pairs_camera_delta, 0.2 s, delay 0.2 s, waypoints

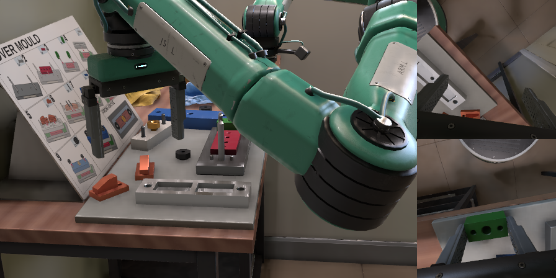R 126 -62 1352, 4 94 34, -16 35 -92, 57. L -96 0 809, 3 94 34, -86 20 -48, 110. Base. Camera 1298, -3 -94 -34

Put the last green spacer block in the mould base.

R: position x=-1 y=-3 z=-2 rotation rx=-0.7 ry=-0.4 rz=-0.1 grip=-10 | L: position x=+0 y=+0 z=+0 rotation rx=-0.2 ry=-0.3 rz=-0.1 | base forward=+0 left=+0 turn_left=+0.0
